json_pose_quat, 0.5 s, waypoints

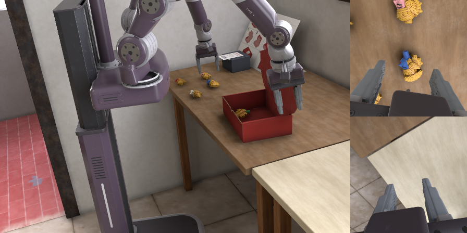R 486 -341 221, 13 -1 -99, 99 -7 13, 45. L 355 459 87, 6 9 -99, 99 -9 5, 76. Base. Camera 122 -1425 754, 2 90 -43, 99 -8 -11
{"right": {"position": [0.486, -0.341, 0.221], "rotation": [0.048, 0.731, 0.679, 0.047], "gripper": 0.045}, "left": {"position": [0.355, 0.459, 0.087], "rotation": [0.015, -0.736, -0.675, -0.053], "gripper": 0.076}, "base": [0.000, 0.000, 0.000]}

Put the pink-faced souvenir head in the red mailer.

{"left": {"position": [0.345, 0.563, 0.071], "rotation": [0.057, -0.609, -0.790, -0.046]}}
